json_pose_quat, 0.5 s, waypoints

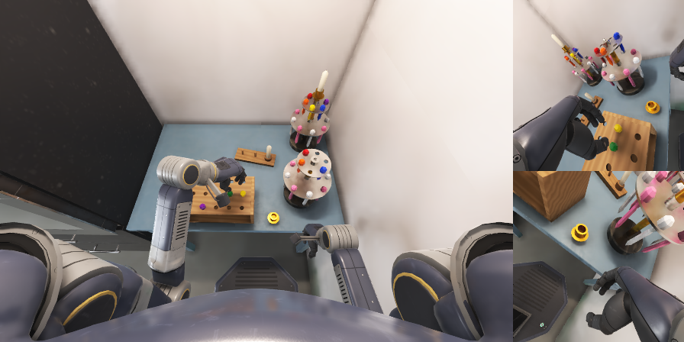R 212 -190 63, -42 1 -91, 91 0 -42, 41, tips 15 19 124, 24 75 126, 7 74 125, -10 40 66, -22 39 60. L 380 75 233, 1 -1 -100, -72 69 -1, 26, tips 14 -27 124, 24 -67 125, 6 -68 125, -10 -40 66, -21 -39 59. Base. Head 0 59. Camera 99 0 786, 52 0 -86, 0 -100 0
{"right": {"position": [0.212, -0.190, 0.063], "rotation": [0.155, -0.692, -0.689, 0.150], "gripper": 0.041, "thumb": [0.015, 0.019, 0.124], "index": [0.024, 0.075, 0.126], "middle": [0.007, 0.074, 0.125], "ring": [-0.010, 0.040, 0.066], "little": [-0.022, 0.039, 0.060]}, "left": {"position": [0.380, 0.075, 0.233], "rotation": [0.003, -0.394, 0.919, -0.006], "gripper": 0.026, "thumb": [0.014, -0.027, 0.124], "index": [0.024, -0.067, 0.125], "middle": [0.006, -0.068, 0.125], "ring": [-0.010, -0.040, 0.066], "little": [-0.021, -0.039, 0.059]}, "base": [0.000, 0.000, 0.000], "head": [0.000, 1.028]}

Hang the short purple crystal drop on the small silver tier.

{"right": {"thumb": [0.015, 0.018, 0.124], "ring": [-0.010, 0.040, 0.065], "little": [-0.021, 0.039, 0.059]}, "left": {"position": [0.345, 0.193, 0.168], "rotation": [0.004, -0.349, 0.937, -0.005], "thumb": [0.015, -0.026, 0.125], "little": [-0.022, -0.039, 0.060]}}
